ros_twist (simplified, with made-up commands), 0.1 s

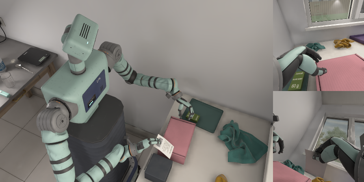R 417 2 174, 65 67 -36, 47 2 88, 0, tips 13 33 104, 18 41 105, 3 42 106. L 488 228 132, 21 -62 -75, -97 -23 -9, 30, tips 13 -18 105, 18 -61 105, 4 -61 105. Base. Camera 614 -583 1251, -31 59 -75, 90 44 -3

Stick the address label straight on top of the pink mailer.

right_twist: {linear: {x: 0.063, y: 0.170, z: -0.011}, angular: {x: 0.00, y: 0.00, z: 0.00}}
right_gripper: {position: 0.000}
right_thumb: {thumb_x: 0.000, thumb_y: 0.000, thumb_z: 0.000}
right_index: {index_x: 0.000, index_y: 0.000, index_z: 0.000}
right_middle: {middle_x: 0.000, middle_y: 0.000, middle_z: 0.000}
left_twist: {linear: {x: 0.000, y: 0.000, z: 0.000}, angular: {x: 0.00, y: 0.00, z: 0.00}}
left_gripper: {position: 0.030}
left_thumb: {thumb_x: 0.000, thumb_y: 0.001, thumb_z: -0.010}
left_index: {index_x: 0.000, index_y: 0.000, index_z: 0.000}
left_middle: {middle_x: 0.000, middle_y: 0.000, middle_z: 0.000}
cmd_vel: {linear: {x: 0.000, y: 0.000}, angular: {z: 0.00}}
